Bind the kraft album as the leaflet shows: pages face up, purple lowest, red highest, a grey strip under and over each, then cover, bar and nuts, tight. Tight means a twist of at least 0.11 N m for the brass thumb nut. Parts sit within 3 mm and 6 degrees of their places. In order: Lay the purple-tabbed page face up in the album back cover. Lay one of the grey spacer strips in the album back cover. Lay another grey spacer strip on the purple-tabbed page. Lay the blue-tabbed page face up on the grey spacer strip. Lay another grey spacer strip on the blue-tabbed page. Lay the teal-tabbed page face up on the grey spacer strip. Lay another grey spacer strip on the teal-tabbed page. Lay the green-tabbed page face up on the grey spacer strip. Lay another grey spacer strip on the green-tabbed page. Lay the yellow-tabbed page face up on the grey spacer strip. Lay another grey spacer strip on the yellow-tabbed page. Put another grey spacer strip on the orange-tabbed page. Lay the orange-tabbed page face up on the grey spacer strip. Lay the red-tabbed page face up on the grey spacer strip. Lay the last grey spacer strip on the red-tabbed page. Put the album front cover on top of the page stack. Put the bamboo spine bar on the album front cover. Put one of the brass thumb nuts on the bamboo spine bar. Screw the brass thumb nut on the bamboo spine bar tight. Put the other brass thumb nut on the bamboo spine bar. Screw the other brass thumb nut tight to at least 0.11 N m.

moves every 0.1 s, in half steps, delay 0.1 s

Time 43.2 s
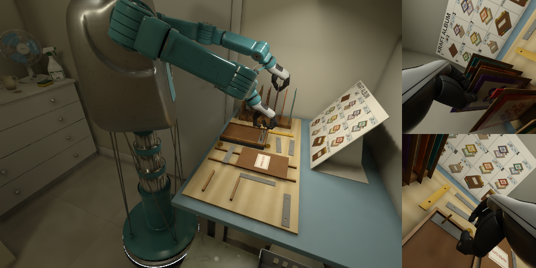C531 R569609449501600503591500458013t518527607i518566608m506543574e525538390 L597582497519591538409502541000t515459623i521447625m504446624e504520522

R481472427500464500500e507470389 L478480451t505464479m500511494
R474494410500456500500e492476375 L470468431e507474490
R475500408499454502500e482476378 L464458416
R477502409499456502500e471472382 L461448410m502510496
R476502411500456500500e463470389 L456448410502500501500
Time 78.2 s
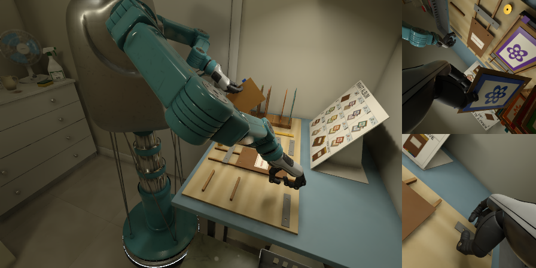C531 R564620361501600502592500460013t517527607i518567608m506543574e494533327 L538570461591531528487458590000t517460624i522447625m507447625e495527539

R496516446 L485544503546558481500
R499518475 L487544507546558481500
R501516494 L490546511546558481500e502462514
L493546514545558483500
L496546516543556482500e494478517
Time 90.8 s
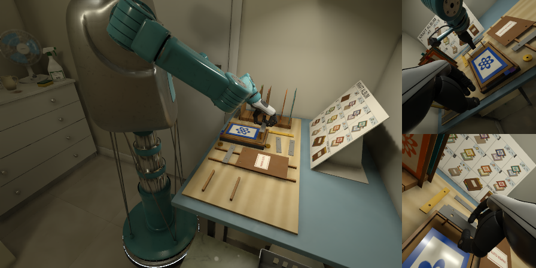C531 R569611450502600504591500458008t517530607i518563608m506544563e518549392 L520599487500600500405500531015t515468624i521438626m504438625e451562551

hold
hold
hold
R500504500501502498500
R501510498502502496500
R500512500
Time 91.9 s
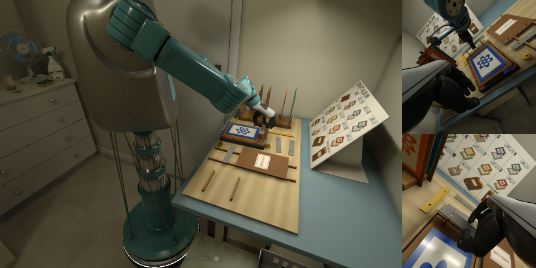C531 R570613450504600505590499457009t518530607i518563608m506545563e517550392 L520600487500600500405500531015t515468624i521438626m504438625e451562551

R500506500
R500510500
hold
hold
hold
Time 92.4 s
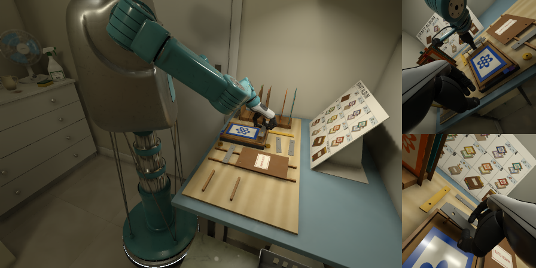C531 R570615450504600505590499457009t518530607i518563608m506545563e517551392 L520600487500600500405500531015t515468624i521438626m504438625e451562551

R497502501496498498500
R496502503495496497500
hold
R499498502496498500500
R500496500
R500498500496500503500
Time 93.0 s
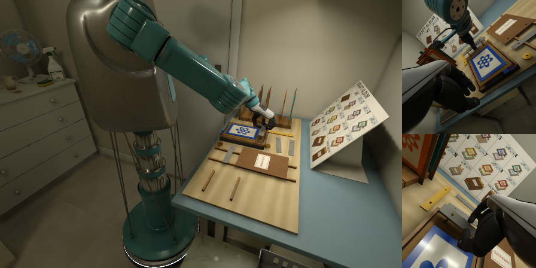C531 R569615450505600502591496459009t518530607i518563608m506545563e517551393 L520600487500600500405500531015t515468624i521438626m504438625e451562551

R500498500496500503500
hold
R500498500497500501500
R500498500495500502500
R500498500491500504500
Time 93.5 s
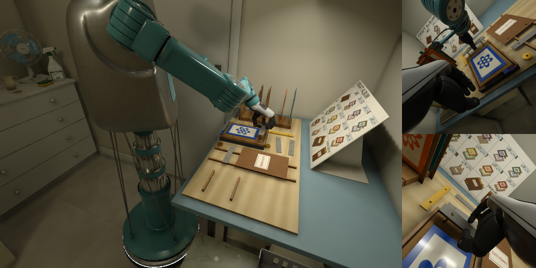C531 R569614450504600499591496459009t518530607i518563608m506545563e517550395 L520600487500600500405500531015t515468624i521438626m504438625e451562551

R499500502491500504500
R502504501494500504500
R500508500
R500506500
hold
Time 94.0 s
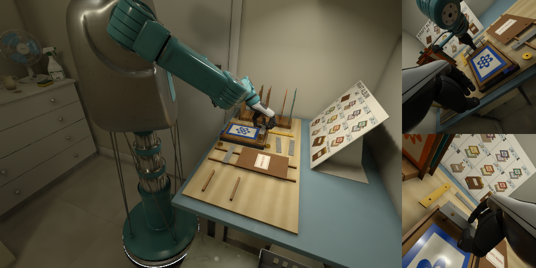C531 R569615450501600494591497459009t518530607i518563608m506545563e517550397 L520600487500600500405500531015t515468624i521438626m504438625e451562551

hold
R500504500
R500506500
R500510500
R500514500
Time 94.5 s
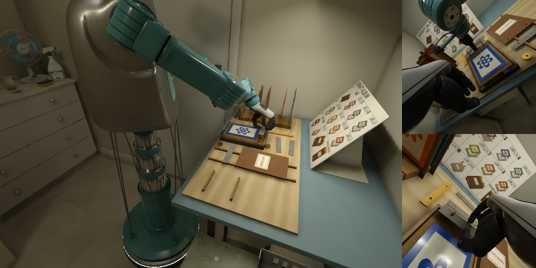C531 R569616450501600494591497459009t518530607i518563608m506545563e517550398 L520600487500600500405500531015t515468624i521438626m504438625e451562551

R500520500
R500524500
R500524500
R502518501
R502512501
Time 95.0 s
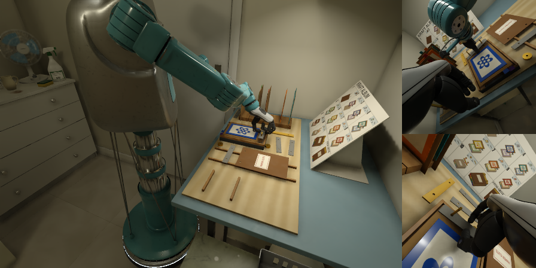C531 R569622450501600494591497459009t518530607i518563608m506545563e515552400 L520600487500600500405500531015t515468624i521438626m504438625e451562551

R500508500
hold
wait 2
Rt500502499i500498499
Rt500499500i500499500
Ri500501500
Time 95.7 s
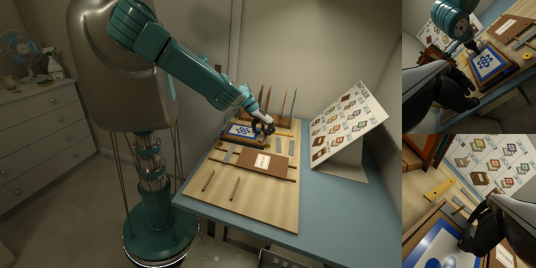C531 R569623450501600494591497459009t518530607i518563608m506545563e515552400 L520600487500600500405500531015t515468624i521438626m504438625e451562551

Rt500498500i500502500
Rt500497500i500504500m500500501
Rt499498500m500499505
Rm500498507
Rm500498508
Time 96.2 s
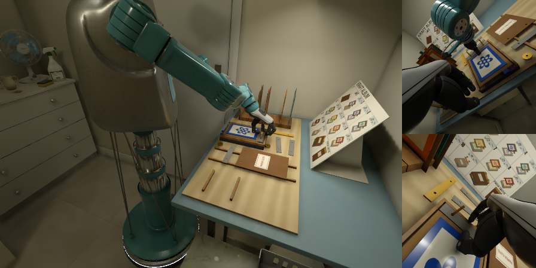C531 R569623450501600494591497459013t518527607i518566608m506544567e515552400 L520600487500600500405500531015t515468624i521438626m504438625e451562551

Ri499500499m500500506
hold
R500496500m500501502
R500488500
R501472498m500500501e514486491
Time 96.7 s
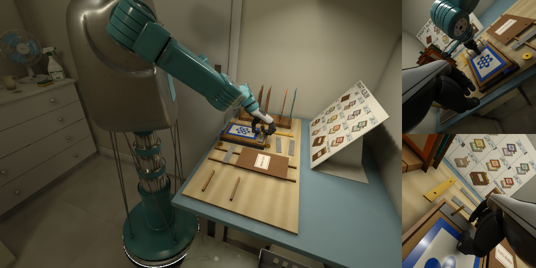C531 R569622450501600494591497459013t517527607i517567608m506544574e515552400 L520600487500600500405500531015t515468624i521438626m504438625e451562551

R502456501e518480487
R495446497500492500500
R481446488502478501500
R470452480504464502500
R459462475503452504500
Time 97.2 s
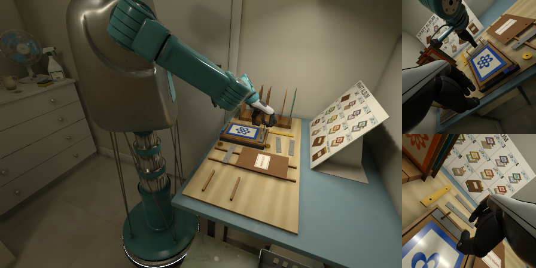C531 R566609448502600496596497473013t517527607i517567608m506544574e519548388 L520600487500600500405500531015t515468624i521438626m504438625e451562551

R453470474504446505500
R453474474504448505500e501476406
R458480476504454505500e499474423
R467488481503462504500
R479498489504474502500
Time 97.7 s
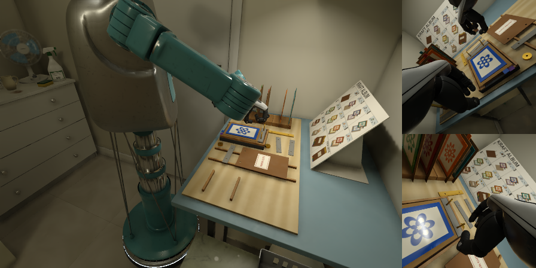C531 R556603442501600499599499512013t517527607i517567608m506544574e519544369 L520600487500600500405500531015t515468624i521438626m504438625e451562551

R489512495502486501500
R496514498
hold
R500502500
hold
hold
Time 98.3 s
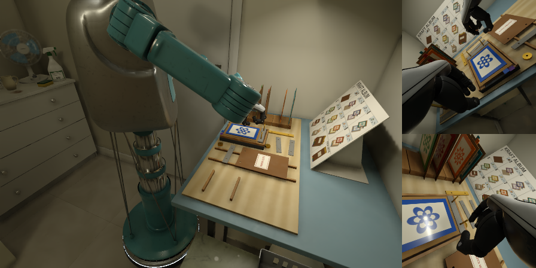C531 R554605441500600500598500521013t517527607i517567608m506544574e518543364 L520600487500600500405500531015t515468624i521438626m504438625e451562551

B500500499
B499499490
B498497474
R501500498 B497495458
B496494445
B495493438
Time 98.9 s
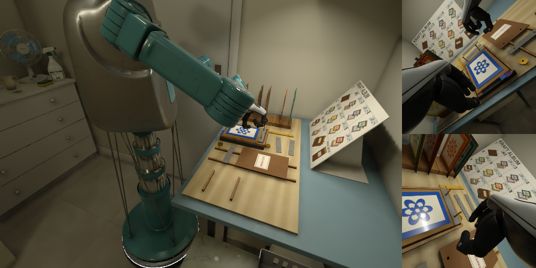C531 R553605432500600500599500514013t517527607i517567608m506544574e512543357 L522600480500600500407500537015t515468624i521438626m504438625e458562548

B495493436
B495493442
B496494453
B498496468
B499499486
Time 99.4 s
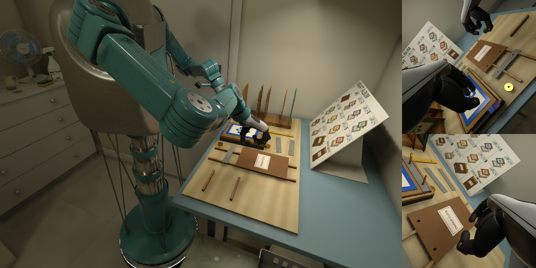C531 R545605402500600500600500492013t517527607i517567608m506544574e489543338 L526600456500600500418500557015t515468624i521438626m504438625e478562537

hold
hold
hold
hold
L500490500
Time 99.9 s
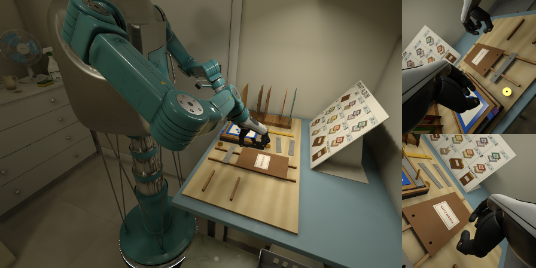C531 R544605399500600500599500489013t517527607i517567608m506544574e486543337 L526600453500600500419500559015t515468624i521438626m504438625e481562535

L500478500
L500458500
L500440500
L504416502
L512400504
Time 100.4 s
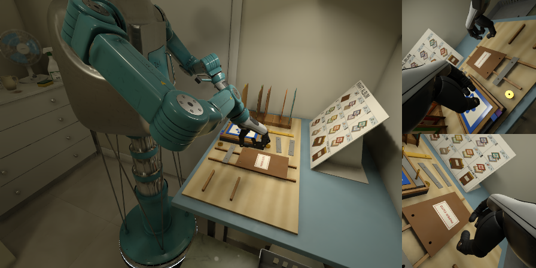C531 R544605399500600500599500489013t517527607i517567608m506544574e486543337 L526592453500600500419500559015t515468624i521438626m504438625e483561535

L534404513505498498500
L561420522509496496500
L585448532510494494500
L599476540513492493500
L606494543514492491500
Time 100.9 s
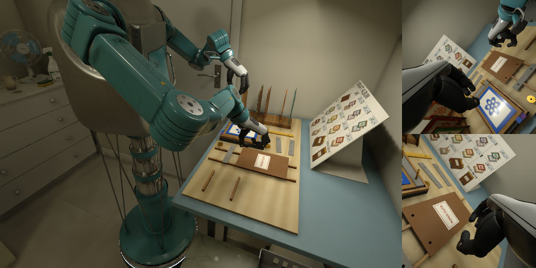C531 R544605399500600500599500489013t517527607i517567608m506544574e486543337 L538571458503600505418500557015t515468624i521438626m504438625e496552533

L607500541514494491500
L607500541512494490500
L607500541512492490500
L609502542514492491500
L609502542514492491500
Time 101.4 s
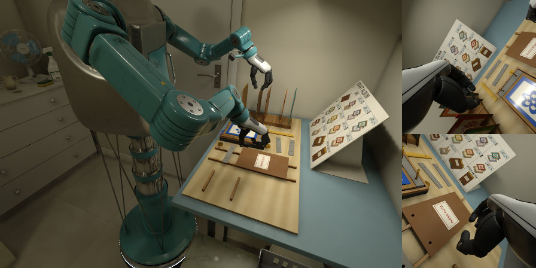C531 R544605399500600500599500489013t517527607i517567608m506544574e486543337 L566570469509598517414499551015t515468624i521438626m504438625e502546531

L607502541513494489500
L606502543513494489500
L609502542514494489500
L609502542514492489500
L605504541514492489500
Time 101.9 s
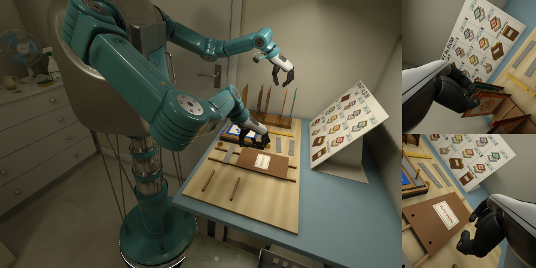C531 R544605399500600500599500489013t517527607i517567608m506544574e486543337 L594570481514595529411500545015t515468624i521438626m504438625e511539522

L596510536512494490500
L569526527509496491500
L541542517505498494500
L519542507
L505530503
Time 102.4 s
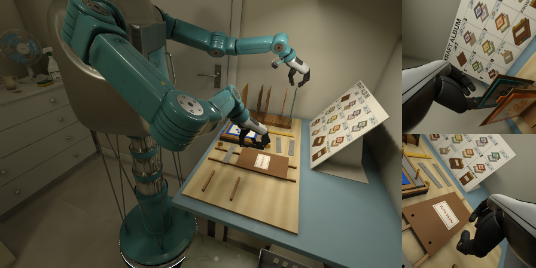C531 R544605399500600500599500489013t517527607i517567608m506544574e486543337 L614574489518591537409501541015t515468624i521438626m504438625e518532509

L500518500
hold
hold
hold
hold
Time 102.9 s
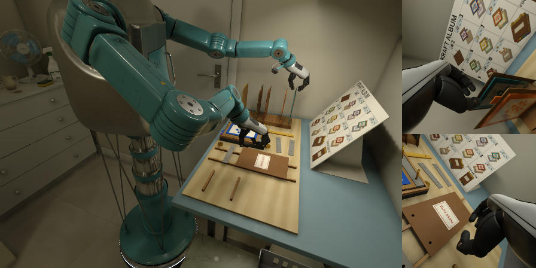C531 R544605399500600500599500489013t517527607i517567608m506544574e486543337 L615578490519591538409502541015t515468624i521438626m504438625e518533507

L500510500
L500518500
L500526500
L502528501
L500528500
L500522500
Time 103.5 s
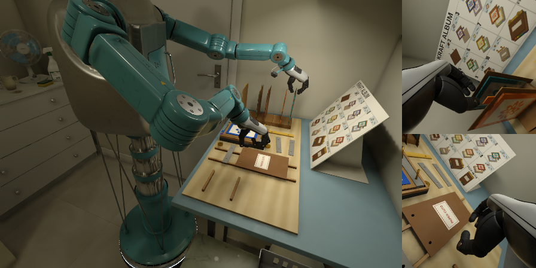C531 R544605399500600500599500489013t517527607i517567608m506544574e486543337 L615583490519591538409502541015t515468624i521438626m504438625e517534506

L500516500
L500510500
hold
hold
hold
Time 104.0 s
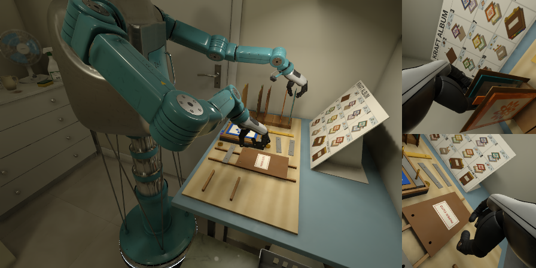C531 R544605399500600500599500489013t517527607i517567608m506544574e486543337 L615587490519591538409502541015t515468624i521438626m504438625e517535505

hold
L504500500t500498500i500504500m500503500
L507500499t500496500i500506500m500505500
Lt500496500i500506500m500505500
Lt500496500i500506500m500505500
L500500500t500496500i500506499m500505500
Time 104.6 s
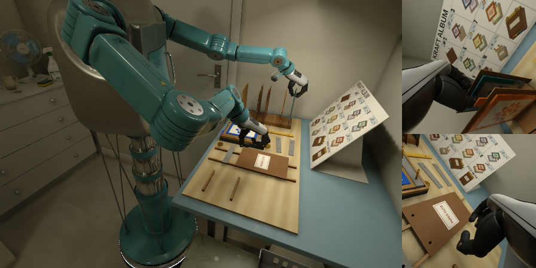C531 R544605399500600500599500489013t517527607i517567608m506544574e486543337 L616587490519591538409502541005t516464624i521445626m504444625e518534503

Lt500496500m500505500
Lt500494498i499506498m500502499
Lt502478490i498515493m500506496
L500494500t504465481i498524487m501510493
L500488500t505463478i499526485m501512493
L500480500t506463479i499527485m501512493
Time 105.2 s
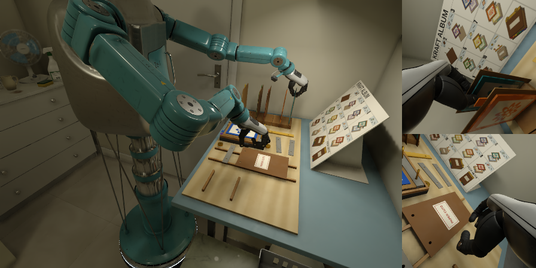C531 R544605399500600500599500489013t517527607i517567608m506544574e486543337 L616587490519591538409502541000t515461623i519448625m504447624e518534503

L500478500
L499482502
L500488500
L500494500
hold
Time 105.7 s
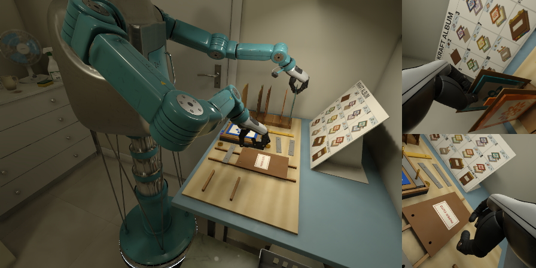C531 R544605399500600500599500489013t517527607i517567608m506544574e486543337 L616582490519591538409502541000t516461623i521448625m505448624e518533505

hold
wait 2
L496496494
L491492482
L483486462e496502507
L476480445
